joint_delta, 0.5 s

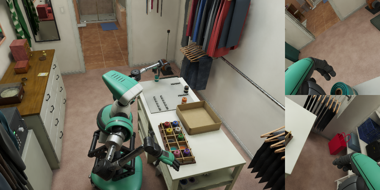R joints -62 76 118 108 97 -95 6, 378 -491 284, 0 0 -100, 100 0 0, 96, tips 15 -12 123, 21 106 124, 4 106 125, -13 107 122, -28 104 102. L joints 115 79 -97 45 52 -88 80, 382 811 100, 0 0 -100, 43 -90 0, 60, tips 15 -9 124, 24 -84 125, 7 -84 125, -10 -40 66, -21 -39 59. Torso joints 167. Base. Camera 254 -1175 1293, -1 80 -60, 100 2 0

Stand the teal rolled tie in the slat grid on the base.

L461506496507524529524499t500500500m500500500r500500500l500500500 B500500500
